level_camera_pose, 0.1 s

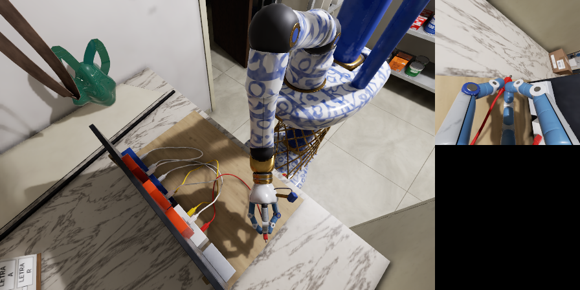R 106 686 104, 1 53 -85, -91 -34 -22, 4, tips 0 -15 146, 4 1 140, -8 8 145. Base. Camera 772, -5 85 52, 100 6 0
R527671276501553415409466478004t500500500i500500500m500500500 B500500500

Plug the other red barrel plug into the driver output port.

R523671274488552415406467493000t500515492i494497496m509486492
